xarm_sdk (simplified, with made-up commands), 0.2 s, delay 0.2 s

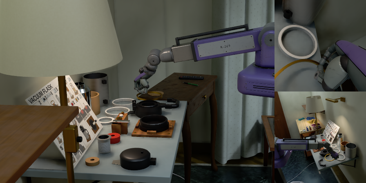R 683 96 44, -9 3 -100, 95 -29 -10, 0, tips 18 41 103, 20 53 102, 7 32 71, -8 28 64, -17 31 56. Base. Camera -424 1931 694, 50 -82 -28, -86 -52 -4
arm.set_servo_cartesian([683.2, 96.4, 43.6, -174.5, -0.2, 72.8])
arm.set_gripper_position(0)
arm.move_thumb(18.3, 40.6, 103.4)
arm.move_index(19.8, 52.9, 102.4)
arm.move_middle(6.9, 32.2, 70.9)
arm.move_ring(-7.9, 28.3, 64.0)
arm.move_little(-17.2, 31.4, 56.4)
base.move(0.0, 0.0, 0.0)

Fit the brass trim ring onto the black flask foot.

arm.set_servo_cartesian([651.4, 153.8, 92.2, -176.1, -0.5, 79.8])
arm.move_thumb(22.3, 65.2, 82.7)
arm.move_index(25.8, 31.1, 81.1)
arm.move_middle(7.2, 31.6, 71.4)
arm.move_ring(-8.0, 28.3, 62.6)
arm.move_little(-16.7, 31.4, 57.0)
